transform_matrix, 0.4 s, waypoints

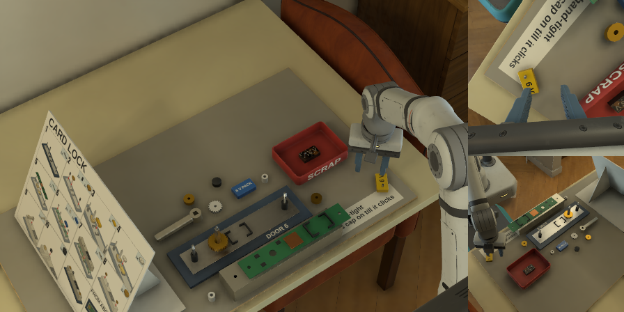R 543 -119 850, 0 0 -100, 61 79 0, 44. Camera -289 591 2261, 56 -25 -79, -45 -89 -3
matrix: -0.794 0.608 -0.002 0.543 0.608 0.794 0.002 -0.119 0.003 0.001 -1.000 0.850; gripper: 0.044

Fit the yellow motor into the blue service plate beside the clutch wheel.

matrix: -0.880 0.475 -0.013 0.520 0.475 0.880 0.002 -0.134 0.012 -0.005 -1.000 0.844
